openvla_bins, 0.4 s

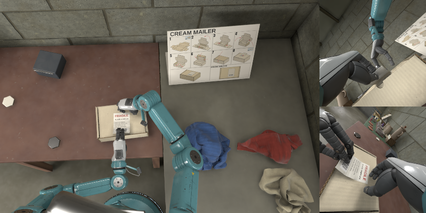R -144 23 1344, 0 32 95, -96 -27 10, 34, tips 15 21 125, 21 70 125, 4 71 126. L -173 113 1312, -7 -66 75, 4 75 66, 0, tips 15 -41 124, 21 -49 125, 6 -50 125. Base. Camera 1384, 0 -32 -95

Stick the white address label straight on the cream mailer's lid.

156 131 137 128 127 127 83 128 128 128 128 128 128 128 128 128 128 128 128 128 128 128 0 128 128 128 128 128 128 127 127 128 128 128 128
